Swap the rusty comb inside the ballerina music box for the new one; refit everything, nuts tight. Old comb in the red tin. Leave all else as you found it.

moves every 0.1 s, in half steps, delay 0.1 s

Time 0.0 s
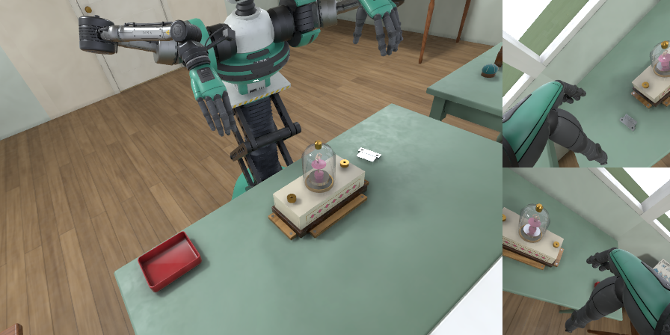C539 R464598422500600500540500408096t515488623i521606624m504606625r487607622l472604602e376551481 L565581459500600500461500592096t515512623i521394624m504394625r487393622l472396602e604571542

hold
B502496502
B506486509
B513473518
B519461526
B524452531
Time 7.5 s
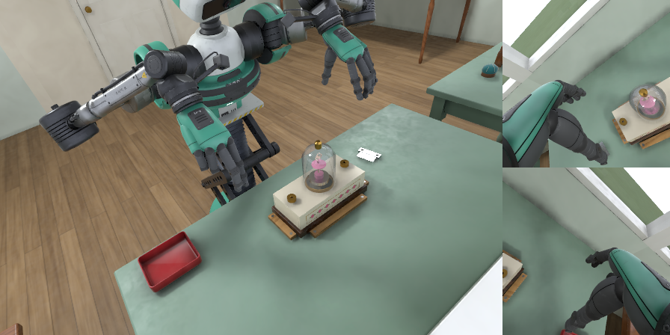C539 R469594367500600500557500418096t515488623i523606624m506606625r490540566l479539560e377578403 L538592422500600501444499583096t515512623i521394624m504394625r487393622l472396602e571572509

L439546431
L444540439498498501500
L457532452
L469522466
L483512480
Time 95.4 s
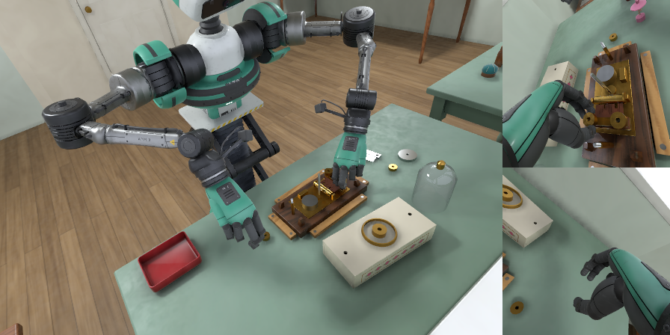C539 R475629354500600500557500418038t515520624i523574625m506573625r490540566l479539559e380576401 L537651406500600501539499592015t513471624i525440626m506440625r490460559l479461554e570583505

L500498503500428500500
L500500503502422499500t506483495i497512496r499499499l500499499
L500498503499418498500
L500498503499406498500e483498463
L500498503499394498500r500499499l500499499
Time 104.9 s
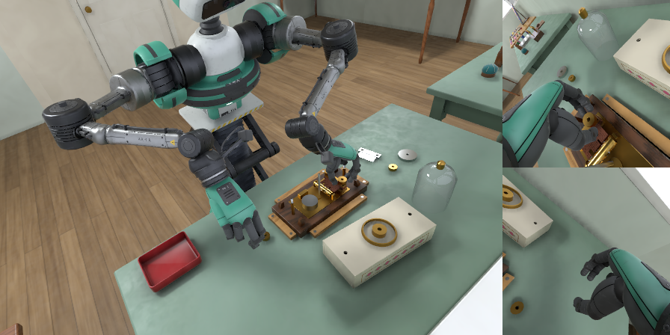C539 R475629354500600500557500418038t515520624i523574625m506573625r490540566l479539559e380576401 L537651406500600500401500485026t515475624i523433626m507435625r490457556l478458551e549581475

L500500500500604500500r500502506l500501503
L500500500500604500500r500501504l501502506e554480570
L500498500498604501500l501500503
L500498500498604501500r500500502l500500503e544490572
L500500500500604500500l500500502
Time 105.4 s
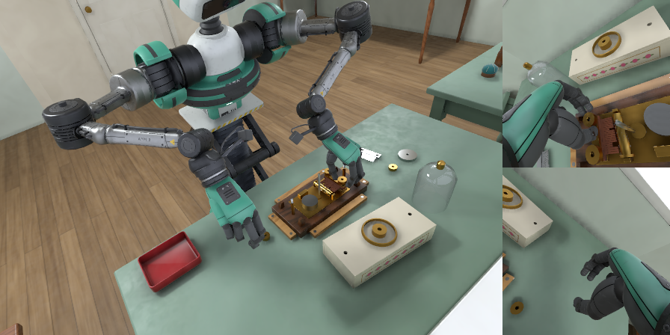C539 R475629354500600500557500418038t515520624i523574625m506573625r490540566l479539559e380576401 L537651406500600500430499572027t515474624i523432626m507432625r490459561l478460556e563575491

L500498497500604500500r500500502e528490561
L502500499500598503500i500501500r500500502e516486540
L502498499500584503500r500500502l501500501
L502498499498572501500r500500502
L502498496498568501500
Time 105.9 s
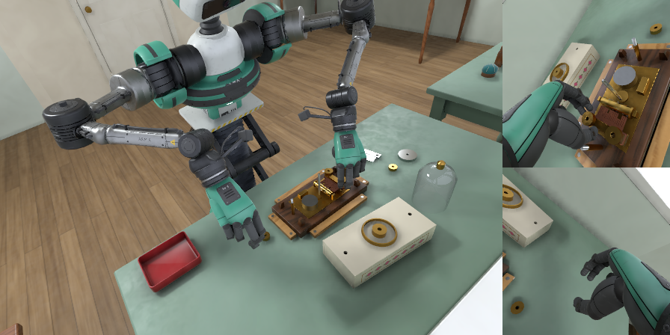C539 R475629354500600500557500418038t515520624i523574625m506573625r490540566l479539559e380576401 L537651407500600501502499600026t515474624i523433626m507432625r490459564l478460558e569573504

L502500496498568501500r500501501l500501501e506550501
L500500497500568500500r500501501e504574499
L501500502500574500500e496578488
L500500503500586500500
L498498501500596500500
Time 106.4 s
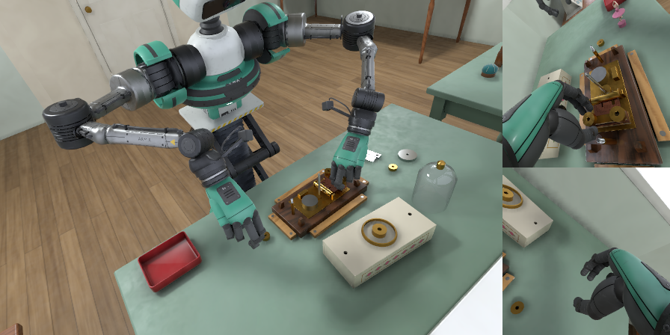C539 R475629354500600500557500418038t515520624i523574625m506573625r490540566l479539559e380576401 L537651406500600501566499576026t515474624i523433626m507432625r490460566l478461560e570586504

L498500501500602500500
L497500500500604500500
L497500500500606500500e431502402
L498500501500594500500
L500498500500556500500
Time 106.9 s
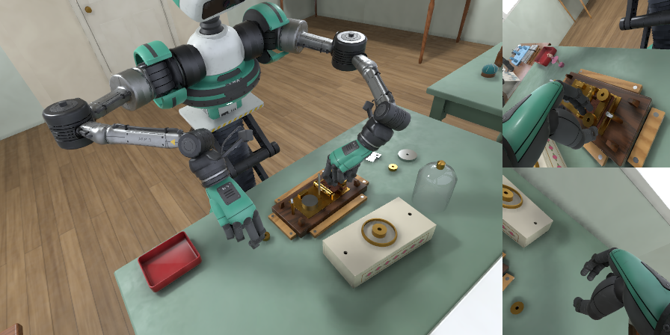C539 R475629354500600500557500418038t515520624i523574625m506573625r490540566l479539559e380576401 L537651406499600500600501494026t515474624i523433626m507432625r490460566l478461560e558593485

hold
hold
hold
L500498500500500497500
Lt500499500i500502500
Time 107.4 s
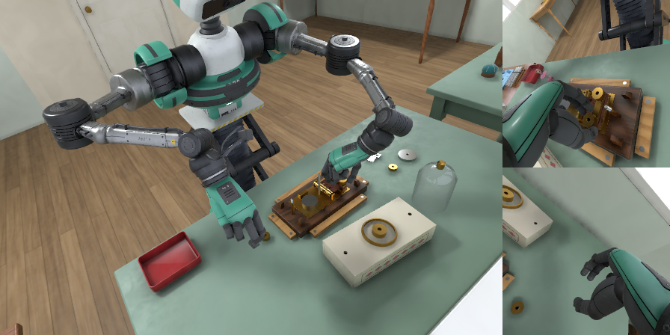C539 R475629354500600500557500418038t515520624i523574625m506573625r490540566l479539559e380576401 L537651406499600500598501479026t515474624i523433626m507432625r490460566l478461560e552593478

L500500500499498498500t500495500i500505500m500504500
L500500500500496500500t500495500i500506500
L501498502500496500500t500499500i500506500m500504500
L498498501500496500500t500501500m500504501
L500500500500494500500i500500499m500504500
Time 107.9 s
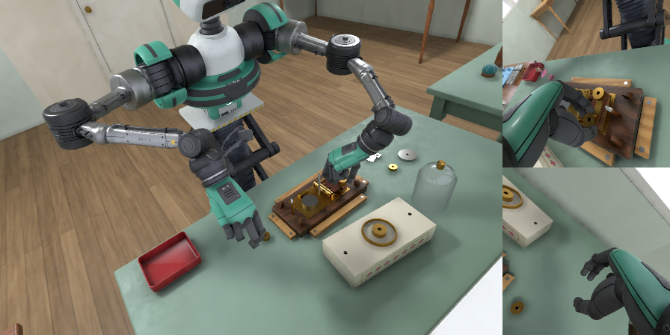C539 R475629354500600500557500418038t515520624i523574625m506573625r490540566l479539559e380576401 L537650406500600500598500481020t515473625i524438626m507437625r490460566l478461560e553592479

L500500500500494500500i500500499m500505500
L501500502500464500500m500506500
L503500500499424498500t501494499i500503500m500502499e560496571
L504500502500396500500t501487497i499505499m499503498r500500498l500499498
L504498502500388500500t502482495i499508498m499506496r500500497l501500497
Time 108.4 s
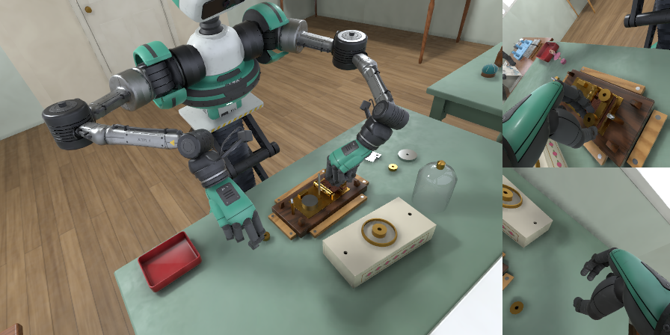C539 R475629354500600500557500418038t515520624i523574625m506573625r490540566l479539559e380576401 L537651406501600500598499518018t514473625i524439626m507440626r490460566l478461560e559593486

L501498502498394501500t503482495i498509497m499509496r500500497l501499497e549476583
L500498500498406501500m500509495r500500497l501499497e534456562
L501498502498412501500r500500497
L500498503500420500500t503484495r500500497l500500498
L500498503498426501500i499510497m499508497r500500497l500500498e503448510
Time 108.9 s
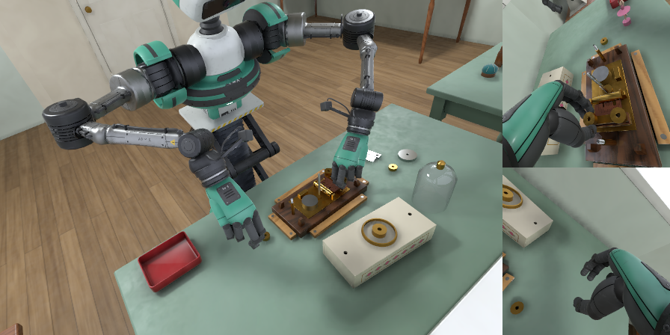C539 R475629354500600500557500418038t515520624i523574625m506573625r490540566l479539559e380576401 L537651406500600501550499587016t514470624i523439626m507440625r490460561l479460555e570585504

L500498503500428500500
L498498501499426498500r500499497l500499498e493460490
L498498501499424498500
L498498501499418498500
L500498500500404500500m500509496r500499499l500499499e480502455
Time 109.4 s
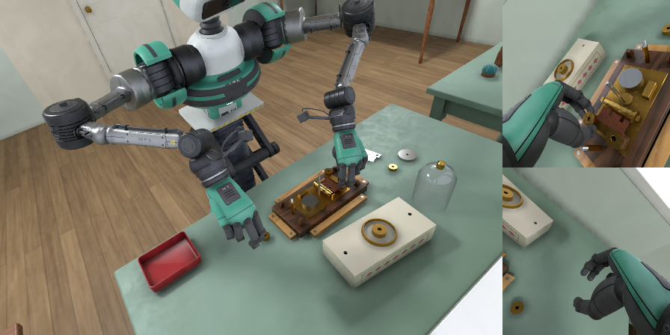C539 R475629354500600500557500418038t515520624i523574625m506573625r490540566l479539559e380576401 L537651406499600501486499599016t514470624i524439626m506440625r490459557l478459552e570575504

L500498500500394500500
L498496501499388498500e460502426
L498496501500388497500t504484495r499498499
L498498501502388499500e442512418
L498498501502386499500
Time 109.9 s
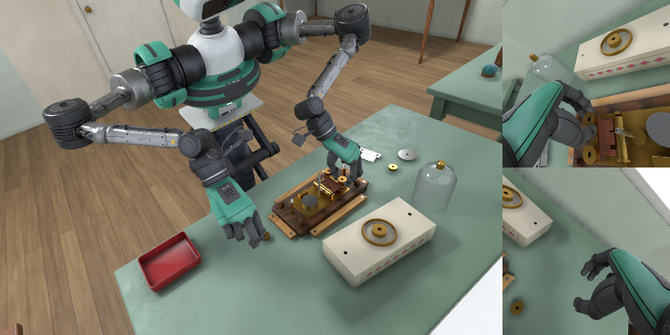C539 R475629354500600500557500418038t515520624i523574625m506573625r490540566l479539559e380576401 L538651406499600500411499546016t514471624i524439626m506440625r490457556l478458551e562577490

L498496501502386499500
L498496501502388499500e435530436
L497498500502388499500
L497496500502396499500
L498496501502436499500
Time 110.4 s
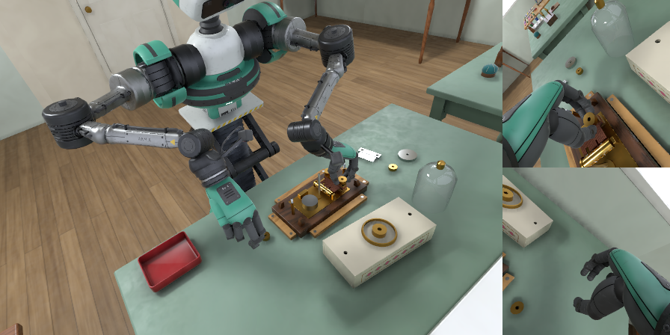C539 R475629354500600500557500418038t515520624i523574625m506573625r490540566l479539559e380576401 L537651407499600499409499459016t514471624i524439625m506441625r490457556l478458551e546584473

L500498500502476499500
L500498500500496500500t503486496i498508497m500506497
Lt503488497i498507497m500505498
Lt502491498i499506498m500504498
L500498500500502500500t500497500i500502500m500501500
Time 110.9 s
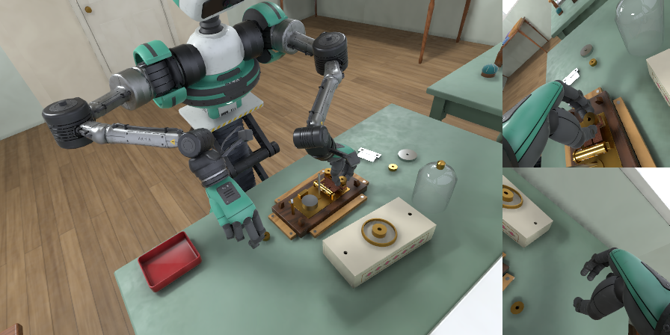C539 R475629354500600500557500418038t515520624i523574625m506573625r490540566l479539559e380576401 L537651407500600500424500435016t515471624i523439625m507441625r490457556l478458551e541587469

L500498500500504500500t500501500i501500500m499500500
L500498500500506500500t500501500i500499500m500499500
L500498500500514500500t500502500i500498500m500498500
L502498499500536500500t500502500i500498500m500497500
L502500499500560500500t500503500i500497500m500496500e533476523
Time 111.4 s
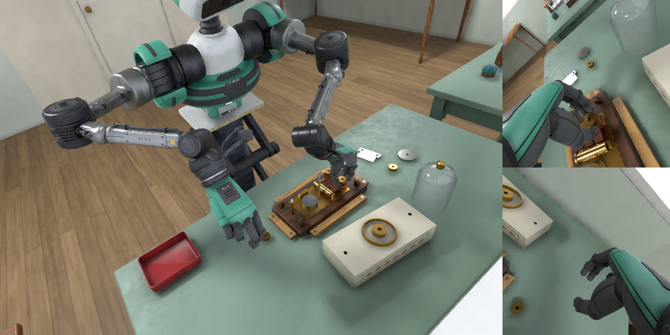C539 R475629354500600500557500418038t515520624i523574625m506573625r490540566l479539559e380576401 L537650406500600500419500442021t514473625i524437626m506438626r490457556l478458551e542586470

L500500500500582500500t500502500
L501498502500596500500t500499500i500497500m500496500r500501502l500501501
L501498502500602500500r500502506l501503503e556466556
L500500500498604501500r500501504l501503504
L500500500498604501500r501503504l501501505
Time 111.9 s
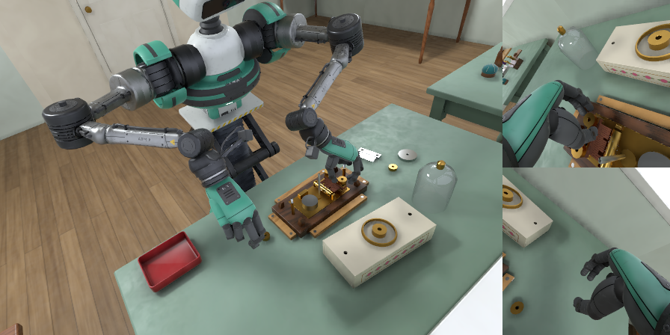C539 R475629354500600500557500418038t515520624i523574625m506573625r490540566l479539559e380576401 L537650406500600500402500518026t515474625i524433626m506433626r490459560l478460553e554579480

L500500500500604500500r500502504l500500504e551480572
L500498500500604500500r500502503l500500503
L499498498500604500500r500500502
L500500500498602501500r500500502l501500502e532498563
L502500499500600503500
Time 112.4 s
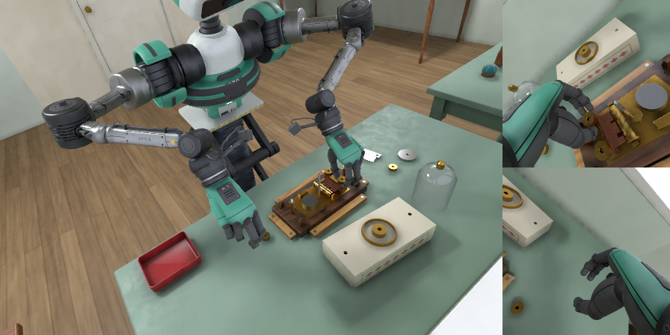C539 R475629354500600500557500418038t515520624i523574625m506573625r490540566l479539559e380576401 L537651406500600501457499590026t515474625i524433626m506433626r490461564l478461558e566576498

L502500499500588503500r500499501e511486529
L502496496498576501500r500499501
L500498497498570501500
L500500497498570501500
L502498499500570500500e504564499
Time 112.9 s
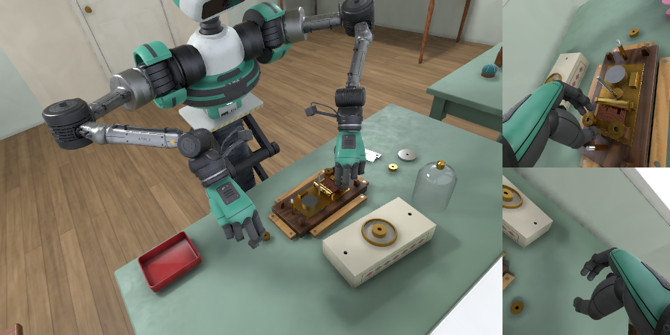C539 R475629354500600500557500418038t515520624i523574625m506573625r490540566l479539559e380576401 L537651406500600501528499596026t515474625i524433626m506432626r490460566l479461560e570574505

L502500499500574500500e499582491
L501502502500586500500
L498500501500598500500
L497498500500604500500
L497500500500606500500
